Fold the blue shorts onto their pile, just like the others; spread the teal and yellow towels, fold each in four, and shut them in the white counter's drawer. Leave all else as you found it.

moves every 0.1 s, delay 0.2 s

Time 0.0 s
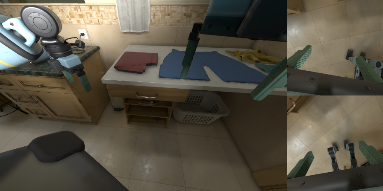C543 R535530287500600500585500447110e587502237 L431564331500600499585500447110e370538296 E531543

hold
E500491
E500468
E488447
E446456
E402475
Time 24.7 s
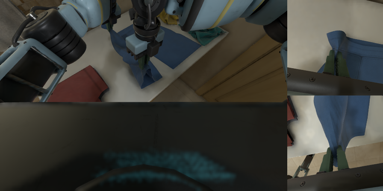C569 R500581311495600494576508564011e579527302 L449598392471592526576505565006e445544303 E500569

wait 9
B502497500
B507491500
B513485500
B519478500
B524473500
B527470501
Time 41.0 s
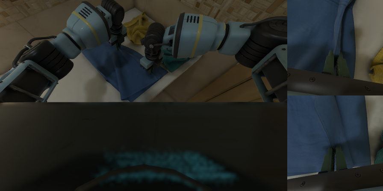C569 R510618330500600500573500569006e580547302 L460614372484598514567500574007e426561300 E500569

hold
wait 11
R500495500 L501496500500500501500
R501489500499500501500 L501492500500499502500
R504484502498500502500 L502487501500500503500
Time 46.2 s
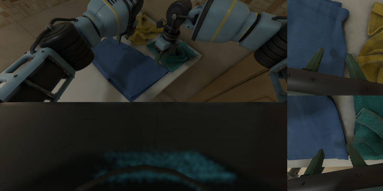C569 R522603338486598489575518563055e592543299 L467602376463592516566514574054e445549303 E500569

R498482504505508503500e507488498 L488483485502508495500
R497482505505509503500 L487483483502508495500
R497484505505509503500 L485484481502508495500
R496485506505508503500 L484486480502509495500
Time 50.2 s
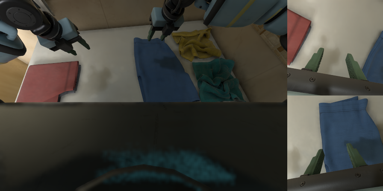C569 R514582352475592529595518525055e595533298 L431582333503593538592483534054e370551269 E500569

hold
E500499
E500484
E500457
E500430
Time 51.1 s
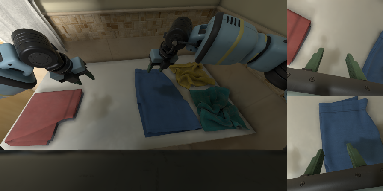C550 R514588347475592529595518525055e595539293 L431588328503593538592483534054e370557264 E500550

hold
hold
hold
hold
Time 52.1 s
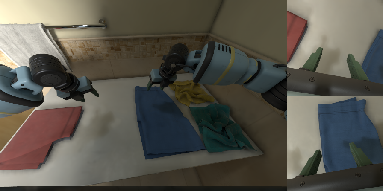C546 R516590348475593529595518524080e596541292 L437589331505593537593482531060e375560270 E500546

R514506514500502501500 L538504523500507498500
R513507514499503501500 L536504522500507498500
R512508514499503501500 L534505521500507498500e527499520
R511509514500503501500 L532507521501507499500
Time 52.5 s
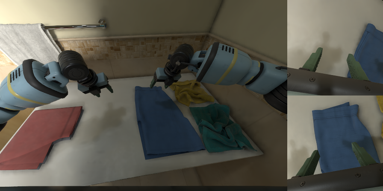C546 R523592354474592529596520520079e598543291 L454591340511593536596480522060e388562281 E500546

R509510514500503502500 L531508521501507498500
R508510514499503502500 L529508520500507498500
R507510514 L527509520500507498500
R505512514500502501500 L525510520500505498500
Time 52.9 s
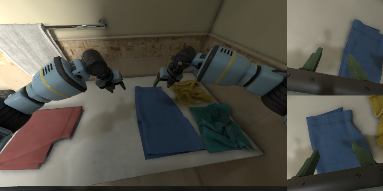C546 R527596360474592529596523515079e597546291 L468594350517592535597478511060e400563288 E500546

R504514514500502501500 L522513519
R504518515499501501500 L520519519500499499500
R503521515499500502500 L519525519500497498500
R502526515 L517531519500497498500
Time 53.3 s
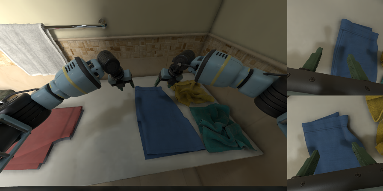C546 R530601366473592529596524512079e594550292 L479599359521592533597476506060e411565292 E500546

R501527515499500501500 L515534518500497498500
R500524512499500501500 L512530514500497499500
R499517509500500501500 L507521510500497499500
R500508505 L503510505
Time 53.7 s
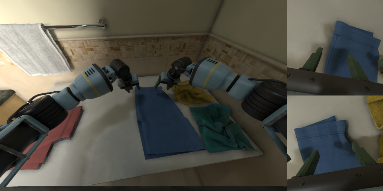C546 R531613372471592527596527512079e588556294 L486613367522592533596473511060e422570293 E500546

L501503501501500500500
hold
hold
R500504500 L499504500
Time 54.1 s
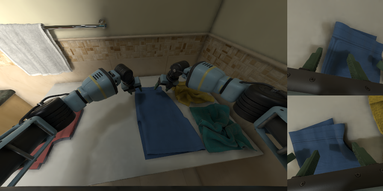C546 R531616374470591527595527512079e587557294 L488617369522591534595472512060e424571293 E500546

R500508499 L500508500e499500500
R500510499 L500510500
R501510499 L500509500
R501510499 L500510499
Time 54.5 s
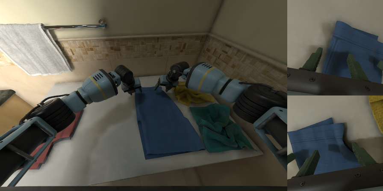C546 R531618374470591527595527512079e587559294 L487619368522591534595473512060e423571293 E500546

R501509499 L500509499
R500505500 L500506499
hold
hold
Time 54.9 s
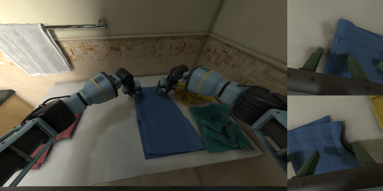C546 R531622373470591527595527512079e587560293 L487623368522591534595472512060e424573293 E500546

hold
R500501500 L500500501
R499502500 L500501501
R499503501 L500502501
R499502501 L500503501
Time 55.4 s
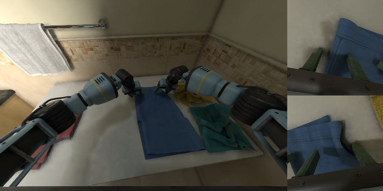C546 R531623374470591527595527512079e586561293 L487623368522591534595472512060e424573293 E500546

R499502501 L501503501
R499503501 L501503501
R499504501
R499503501
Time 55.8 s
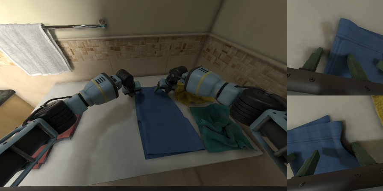C546 R530624374470591527595527512079e585561294 L487624369522591534595473512061e424574293 E500546

R499503501
hold
hold
R500503501
hold
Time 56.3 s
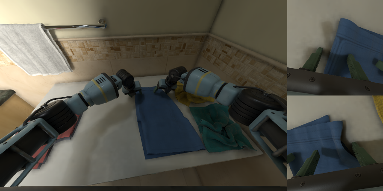C546 R530624374471592527596527512079e585561294 L487624369521592534596473512060e425574293 E500546

hold
L501503501
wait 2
R499504501500500501493 L502503501500500499495
R497504501 L503504501
R496503500500500501492 L503503501500500499494
R494503500 L504503501
R495502500500499501492 L504503501500500499494
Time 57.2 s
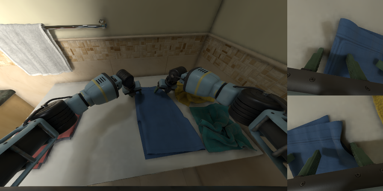C546 R530624374471592528596527512066e584562294 L488624369521592534595473513050e425574293 E500546

R494503500
R496502500500500501493 L503502501500500500494
R495502500 L504502501
R496502500500500500492 L504502501500500499494
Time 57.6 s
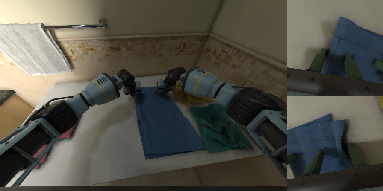C546 R528625374470591527595527512052e584562294 L489624369522592534595473513039e426574293 E500546

R496502500
R496501499500500500493 L502502500500500499492
R497502499 L503503500
R497502500500500501493 L503502501501500500495
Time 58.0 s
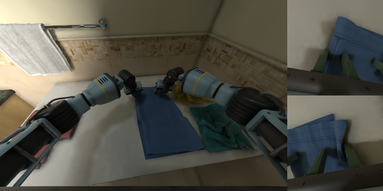C546 R526625374471592528596527512037e583562294 L490625369522592534595473513027e427574293 E500546

R496502500 L504502501
R496502500500500500490 L504502501500501500493
R496502500500500500490 L504502501
R497502500500500500493 L503501501500500499495
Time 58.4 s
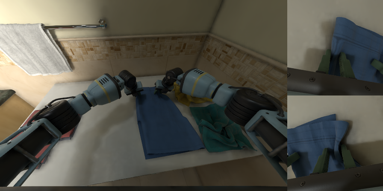C546 R525625373470591528595528512023e582562294 L491625369522591534595473513015e428574293 E500546

R496503500 L503502501
R496502500499500500493 L502502501500500500496
R496503500 L502502501500500500500
R496503500500500500500 L502502501
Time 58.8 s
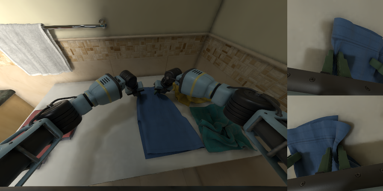C546 R523626373470591528595527512011e580562295 L492625369522591534595472512007e429574293 E500546

R496503499 L502503501
R497503499 L502502500
hold
R499503500 L501503501
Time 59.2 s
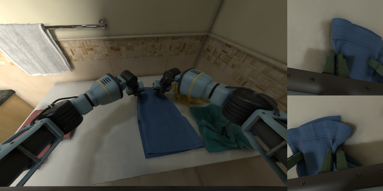C546 R522626373470591528595528512008e580563295 L493626369522591534595472512007e430574293 E500546

hold
R499503500
hold
hold
L500502501
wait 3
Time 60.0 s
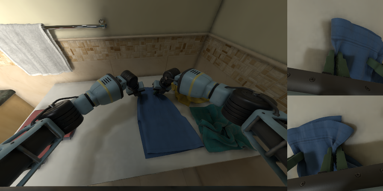C546 R521626373470591528595527512008e580562295 L493626369522591534595472512007e430574293 E500546

R499498500500500500500 L500497500501500500500
R499491500501500500500 L500490500502499500500
R500482499503501501500 L500482500503499501500
R501476498504501501500 L499475499504499501500
R501474498504501500500 L500474498505499501500
R500474497504501500500 L500475497504499501500
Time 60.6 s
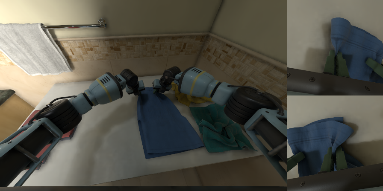C546 R521620372470590531595528512008e584559294 L493620369521590537595473512005e427572293 E500546

R501474497504501501500 L500475496503499500500
R501475495503501501500 L500475496504499500500
R501475494503501501500 L501475495504499501500e493489502
R501475493504501500500 L501475494503499500500e493488502
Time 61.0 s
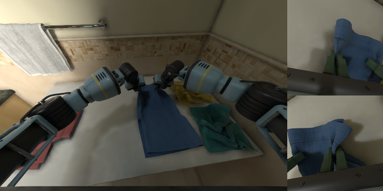C546 R522609371470588536595528512007e590554293 L493609367520588543595472512005e424569294 E500546

R502475493504501500500 L501476492503499500500e494489502
R502476492503500501500 L501477491503499501500
R502476490503501501500 L501476491504499501500
R502478490503501500500 L501477491503499500500
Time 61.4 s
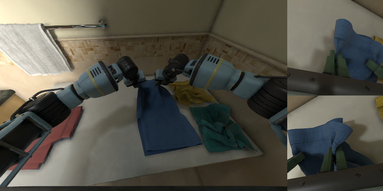C546 R522598368470586542595527512007e595549292 L493598364519586548595473512005e421564295 E500546

R501481492503500500500 L501481492502499500500
R501487494 L501487494502499500500
R500494496 L500494497
R500498499500501500500 L500498499
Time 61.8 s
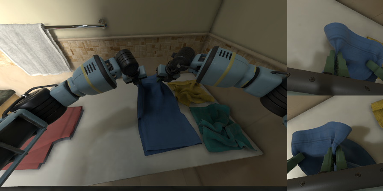C546 R523589364470584546595527513007e599545290 L494589361517584552595472512005e419562295 E500546

hold
hold
hold
hold
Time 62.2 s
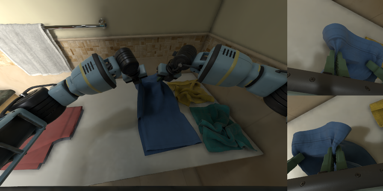C546 R523588364470584546595527512007e599545290 L494588360517583553595472512005e419562295 E500546

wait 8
R497502501500499500500 L497503501
R493505502499499500500 L493506502499500500500
R488510503498498500500 L488510503498500500500
R486512504498498500500 L485512503497499500500
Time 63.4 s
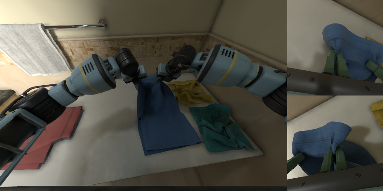C546 R521589364470584545595528513007e598546291 L493589360517584552595472512005e418562295 E500546

R486513505498498500500 L485513503497499500500
R486514504497498500500 L486513504498500500500
R486514504497498499500 L486515504497500500500
R486514505498498499500 L487515504497500499500
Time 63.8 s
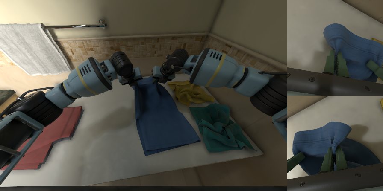C546 R515595366468585541595528515007e591548293 L486595362517586549595473514005e415565293 E500546

R487514504498498500500 L487514503498500499500
R488515504498498500500 L488515503498500500500
R488514504498499500500 L489516504497500500500e494502497
R488515504497499499500 L488516504497500500500
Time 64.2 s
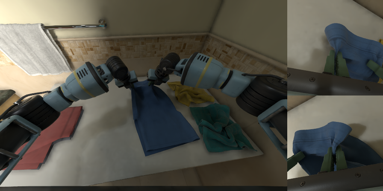C546 R510601368468587537595528517007e584551295 L481602363518587545595473515005e412568292 E500546

R488516504497499499500 L488516503498500500500
R488516504498499500500 L488517503498500499500
R489516504498499500500 L490517503497500499500
R489516504498498499500 L490517503497500500500
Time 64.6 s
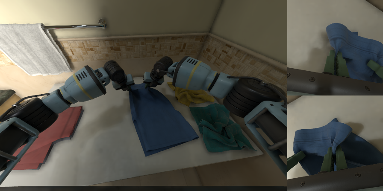C546 R504608370468589533595528517007e576555297 L476609365518589542595473516005e410570290 E500546

R489516504498498499500 L491517502498500500500
R490516504498499500500 L490518502498500499500
R490516503497499500500 L490517502498500499500
R491516503497498499500 L491517502498500500500
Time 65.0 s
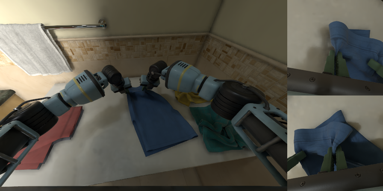C546 R500616372468590529594528518007e567558297 L472617366519590538595472517005e409573289 E500546

R492513502 L493514501498500500500
R494510501499500500500 L495510500
L498505500
L499502500
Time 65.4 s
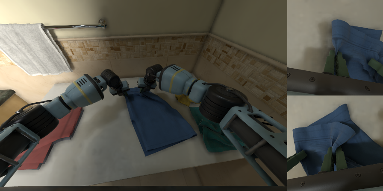C546 R496621373468591525594528519007e559561297 L469623367520591536594473518005e409575288 E500546

hold
R500500501
hold
R500500500500499500500
hold
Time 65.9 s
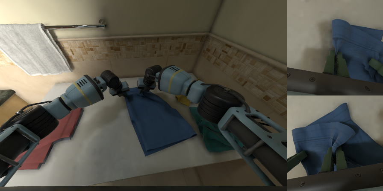C546 R496622373468591525594528519007e558561297 L468623367520591536594473518005e409575288 E500546

L500500500499500500500
hold
hold
R503498501500500500537
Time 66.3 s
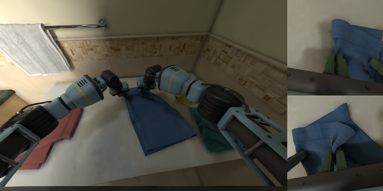C546 R496622373468591525594528520007e558561297 L468623367520592535594473518005e409575288 E500546

R506496502500500500540
R509494503500499499540
R510493503500498498540
R511493502501497498540
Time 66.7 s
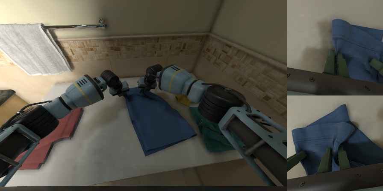C546 R498621373468591525594528520029e560560297 L468623367520592535594473518005e409575288 E500546

R511494501501496497540
R511495501501495496539
R509495501501495496500
R508496501501495496500
